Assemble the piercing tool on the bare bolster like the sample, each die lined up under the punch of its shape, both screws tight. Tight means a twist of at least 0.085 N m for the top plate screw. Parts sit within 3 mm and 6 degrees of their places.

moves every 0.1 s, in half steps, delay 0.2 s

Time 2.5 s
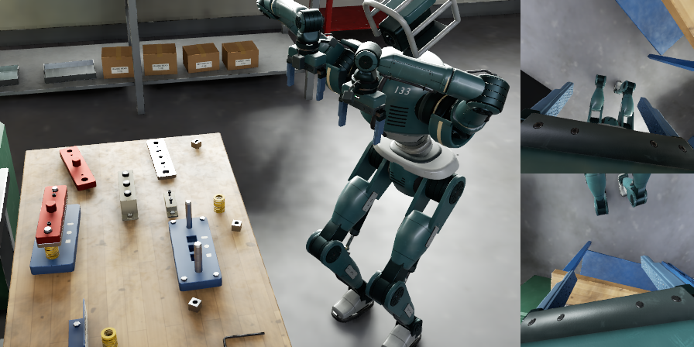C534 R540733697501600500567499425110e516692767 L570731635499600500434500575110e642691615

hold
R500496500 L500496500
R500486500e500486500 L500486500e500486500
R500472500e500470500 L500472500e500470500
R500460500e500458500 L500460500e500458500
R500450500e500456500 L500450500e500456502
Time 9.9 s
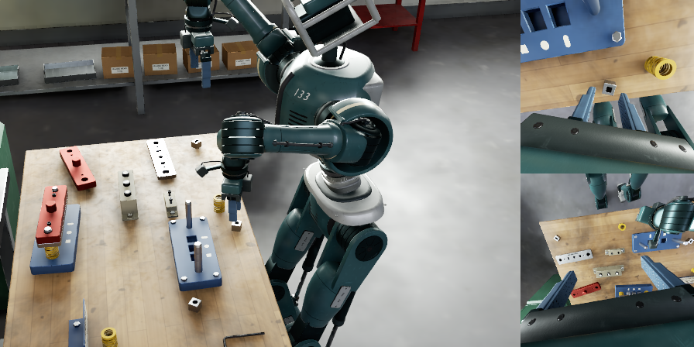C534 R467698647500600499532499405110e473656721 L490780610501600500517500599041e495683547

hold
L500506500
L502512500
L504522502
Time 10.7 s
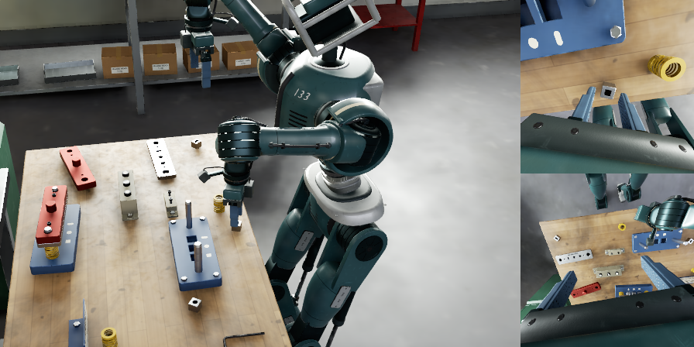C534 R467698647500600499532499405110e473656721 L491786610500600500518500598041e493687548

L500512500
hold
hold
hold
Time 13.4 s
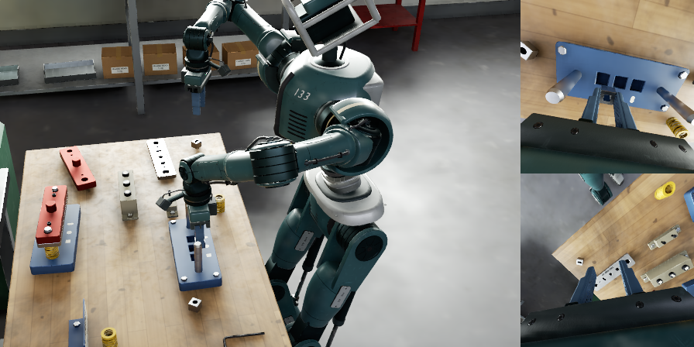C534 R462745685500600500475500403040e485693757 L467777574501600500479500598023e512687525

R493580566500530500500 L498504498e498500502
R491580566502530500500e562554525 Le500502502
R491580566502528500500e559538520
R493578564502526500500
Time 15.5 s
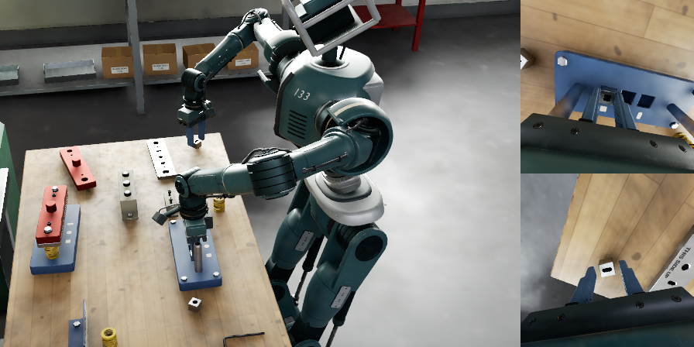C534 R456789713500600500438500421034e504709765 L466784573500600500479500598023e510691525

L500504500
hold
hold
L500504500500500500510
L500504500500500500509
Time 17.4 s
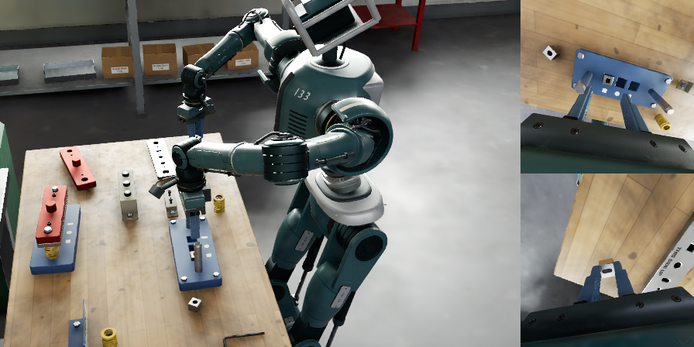C534 R456782710500600500437500423024e503709765 L465761571501600501469500595048e517680523

R504470394500518500500 L482502471500462498500
R504474388500518500500 L482502471500462498500
R504476386498518500500 L482502471502462498500
R504478388498518500500e397466422 L484502471502460498500
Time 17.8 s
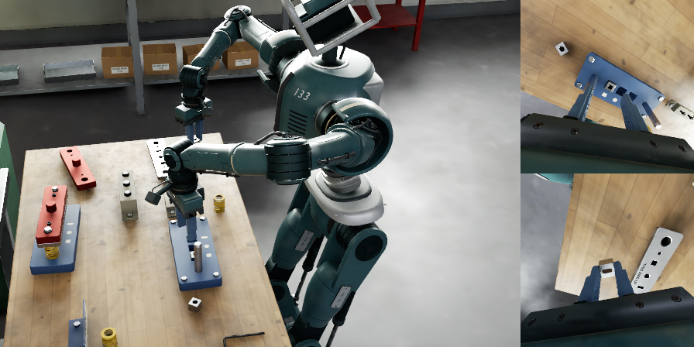C534 R457775689500600501428501430024e484704757 L461761565502600501445500584048e518681522

R502476388498518500500 L484502471502460498500
R502476388500518500500 L482500473500462498500
R504476388500518500500 L482502473502462498500e500498502
R504476388498518502500e436476393 L482502473502462498500
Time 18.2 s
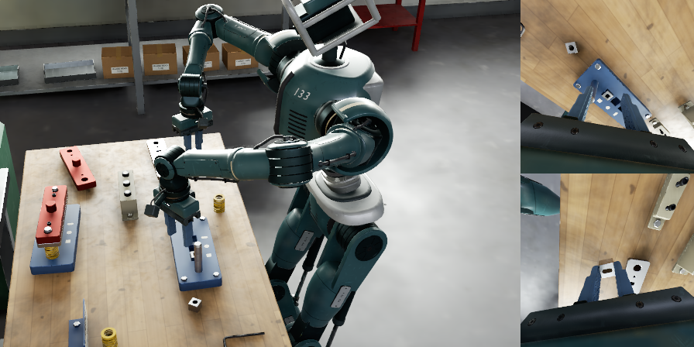C534 R458770665500600501420501440024e463697738 L457761559503600503424500565048e518682521

R504474388498520502500e448474392 L482500471502462498500
R504474388498520500500e458478389 L484500473502462498500
R502476388500518500500 L484502473502462500500
R502476388500516500500 L482502473500462500500e503520490
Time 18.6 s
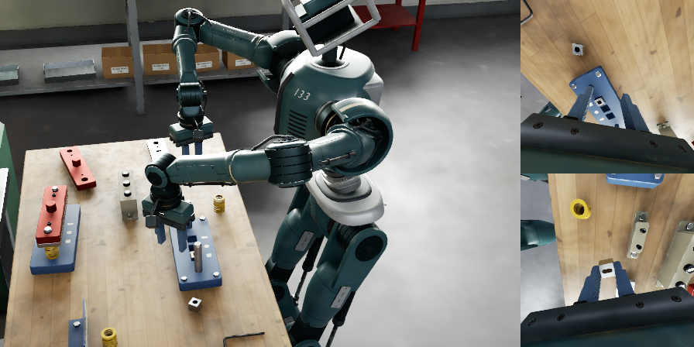C534 R460765641500600500412500452024e452693714 L454761553503600506409500541048e518682522

R504476388498518500500 L482502473502462500500e501524490
R504476388498518502500 L482502471502462498500
R502476388498518502500 L482500471502462500500
R502478388500518500500 L482500473502462500500
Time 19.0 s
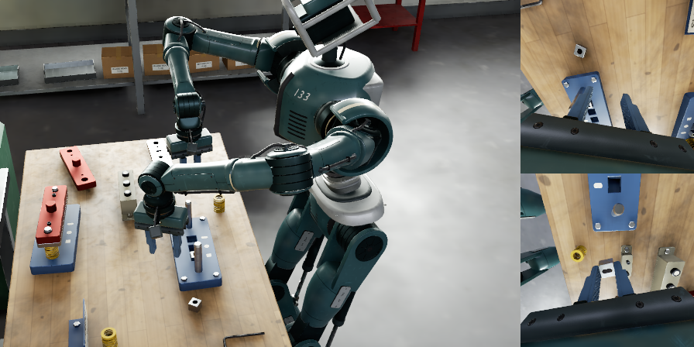C534 R461760618500600500407500464024e449690691 L450762547501600508401500514048e519685520

R502484394500516500500 L482500473502462500500
R503494402498514502500 L480502472502462500500
R503524430498512502500 L480502472502462500500
R501556456 L482502473502462500500
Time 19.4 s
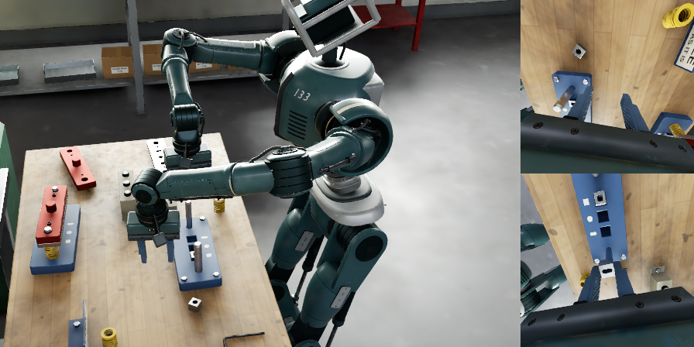C534 R462756595500600500403501475024e452690669 L446762541499599510401500486048e518687520

R499584480500502500500 L482500473502462502500
R498594494e501542482 L480500472502462502500
R500578502e501532490 L480500470502462502500
R500550502e500522494 L482502471502462500500
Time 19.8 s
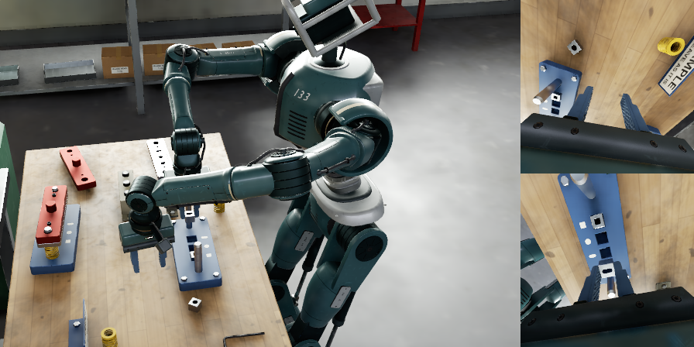C534 R462772589501600501402501478024e453699661 L442762535495599511409500459048e518688520

R500524502e498516502 L482502471502462500500
Re498506502 L480500470502462502500e496514498
L480500472500462502500
L482504471500462502500
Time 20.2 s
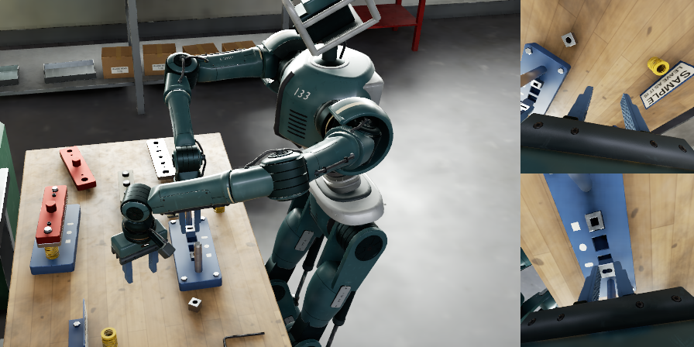C534 R462779589500600500402500478024e453702661 L438762529491599511423500436048e516689520

L480498470502462502500
R500500500 L482500471502460502500
L480500470500460502500
L480502470500462502500
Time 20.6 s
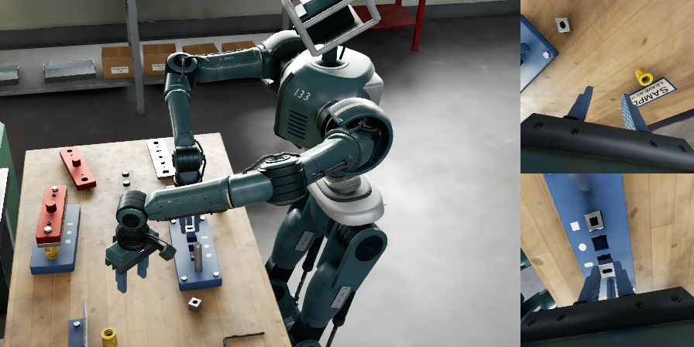C534 R462779589500600500402500478024e453702661 L434762523487599509445501417048e515691521

L482502471500462504500
L482502469500462504500
L480500468500462502500
L480500468500462502500
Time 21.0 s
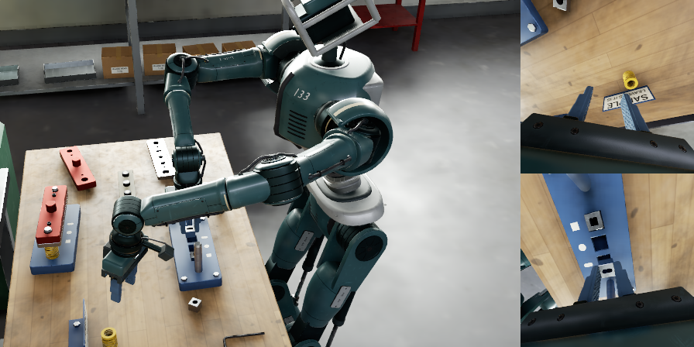C534 R462779589500600500402500478024e453702661 L431763516483598505470500405048e513692522

L482500471500462502500
L482502471500462504500
L482506471500464504500
L484512471500466502500
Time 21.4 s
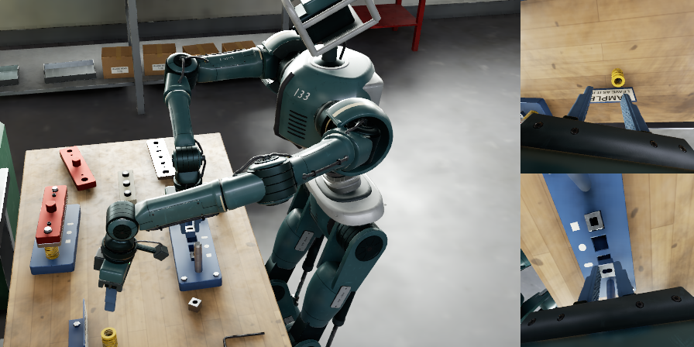C534 R462779589500600500402500478024e453702661 L427763510481598501498500400048e510694525

L488530479500474502500
L491546485498482502500
L495550492498490500500
L498540496
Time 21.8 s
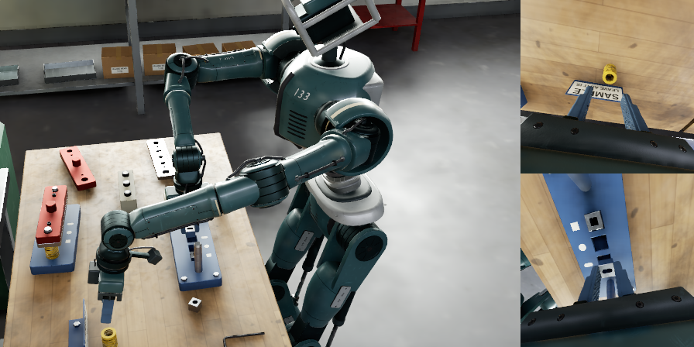C534 R462779589500600500402500478024e453702661 L424769506480598497517500402048e506699527

L500522500
L500508500
hold
hold
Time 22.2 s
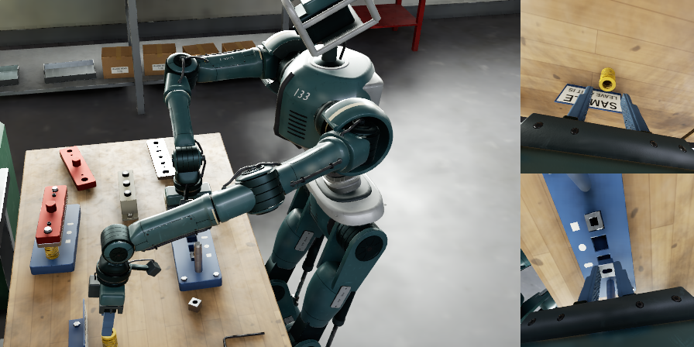C534 R462779589500600500402500478024e453702661 L424774505480598496519500402048e505702528

R502502500 L500508502
R504504498 L500516502
R506510498 L500528502
R504514498 L500536500
R502516500 L500538500
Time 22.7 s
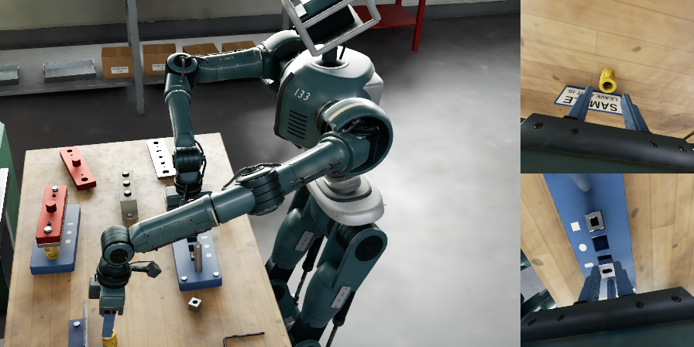C534 R463779589500600500402500478024e453703660 L424776505480598496519500402048e505704529

R502516500 L500534500
R502516500 L500524500
R500514500 L500516500500500502460
R500512500 L498508500500500502460
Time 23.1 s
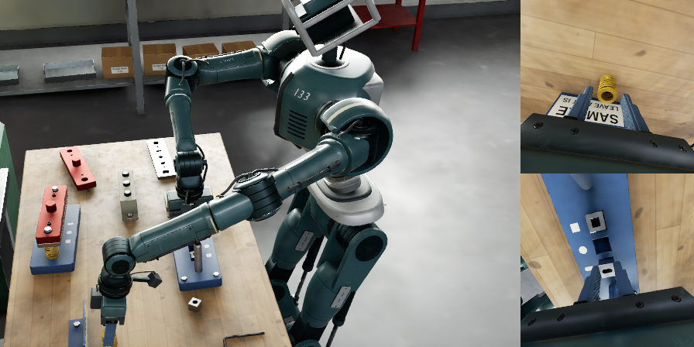C534 R463783589500600500402500478024e453705660 L424784505480598496519500402048e503709530

R500508500 L500502500500500500460
L500500502500500500466
L500500500
hold
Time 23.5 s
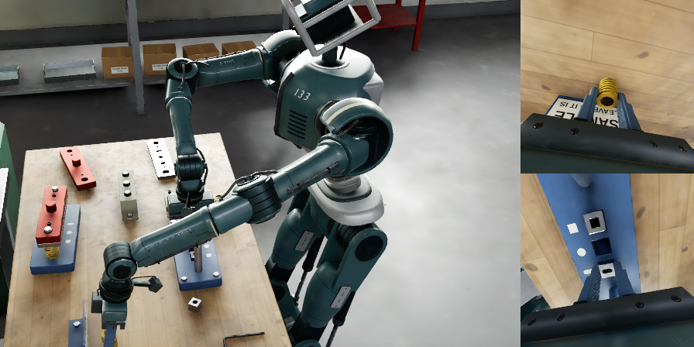C534 R463784589500600500402500478024e453705660 L424785505480598496519500402032e504709530

hold
R500504500500502500510
R500504500500502500508
hold
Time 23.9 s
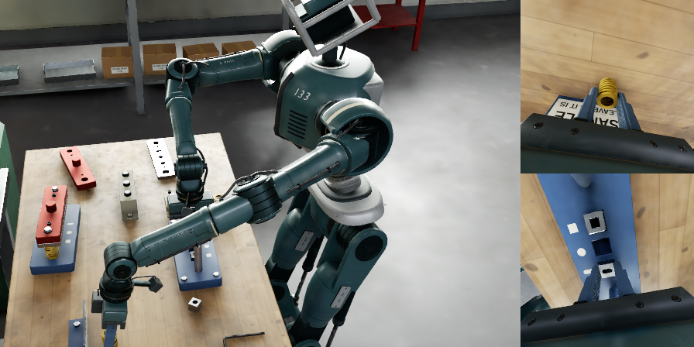C534 R463785589500600500402500478024e453706660 L424785505479598496519500402032e504709530

hold
hold
hold
R500490500 L502492502
R500476500 L505482508
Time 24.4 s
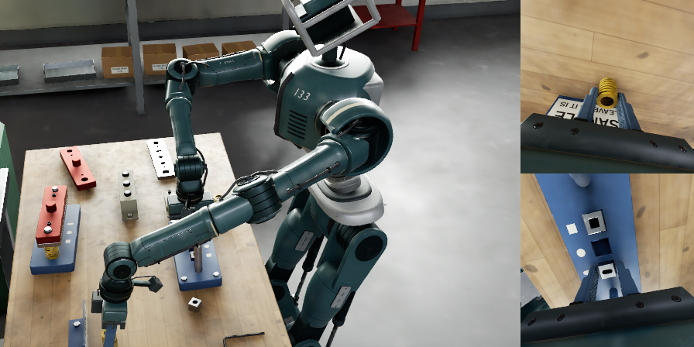C534 R463785589500600500402500479032e453706660 L424785505479598496519500402032e504709530

R500452500 L518466523
R500430500500500500516 L535458541e545446455
R500410500 L552452560e560446448
R500400502 L561452573e566452453
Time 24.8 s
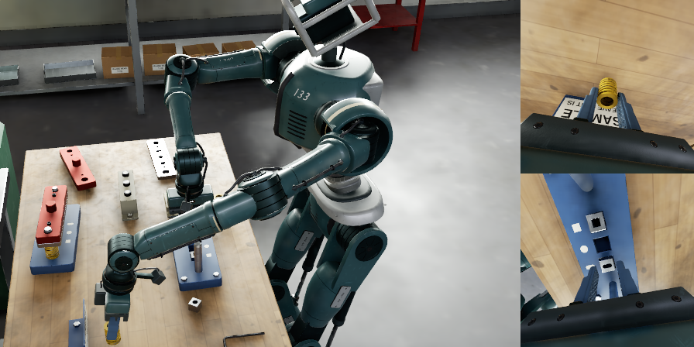C534 R463776589500600500402500479038e453701661 L427780510479598496519500402032e509701524

R503408510 L564452579502498498500
R510428525 L564450581
R520466550 L564452581e548466479
R529500570500502500500 L566452581e546476481
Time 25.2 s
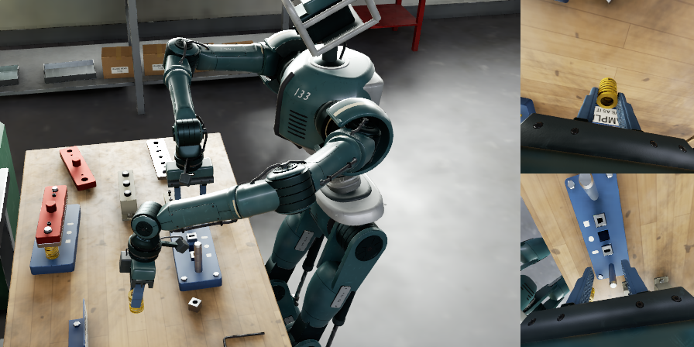C534 R464757591500600500402500479048e453690665 L440769525479598496520500402032e522691516

R536526587 L564452581e539480485
R537536593500502500500 L564450579500498498500e535472491
R541540595 L564452579
R539540595500502498500 L564456579
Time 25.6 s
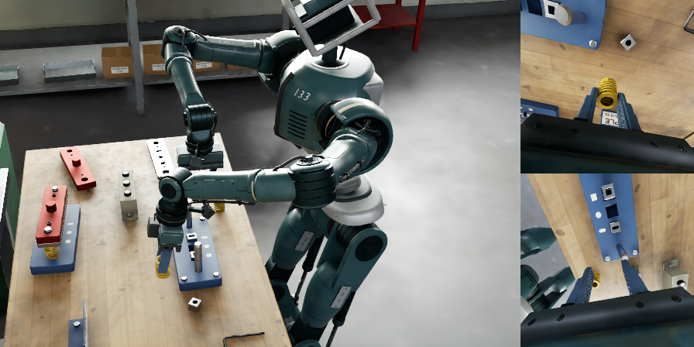C534 R471760608500600500402500480048e450689679 L453759542479598496521500402032e531686513

R536544585 L559468573
R531546568 L552484562
R521542544e498512522 L537502545
R508532523 L522512526
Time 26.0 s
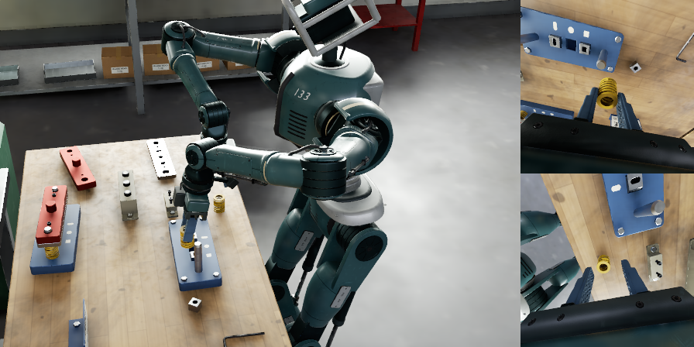C534 R478770626500600500402500481048e448693692 L465752557479598495521500402032e534681513

R501518508 L509512511
hold
hold
L500500500500498500500
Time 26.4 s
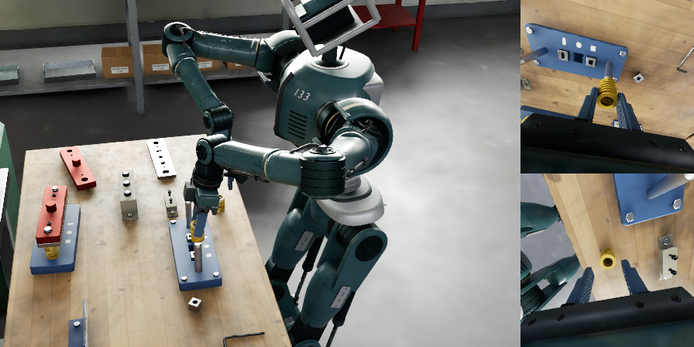C534 R479774629500600500402500481048e448694693 L468754561480598496521500402032e534682513

hold
hold
R500508500 L500502500
R500518500 L500506500
R500530502 L498512500
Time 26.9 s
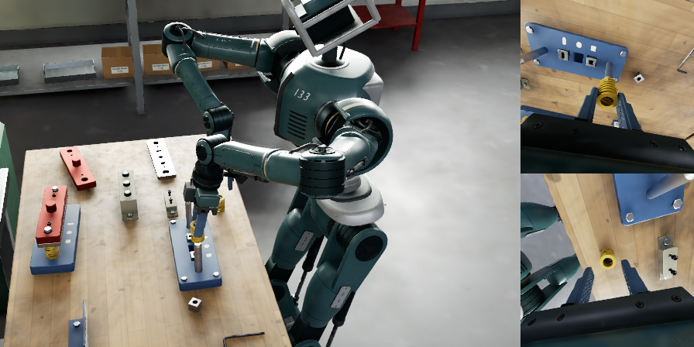C534 R479774629500600500402500481048e448694693 L468754561480598495522500402032e533682513

R498536502 L498518500
R500538500 L500520498
R500534500 L500522498
R500526500 L500532500e492506501
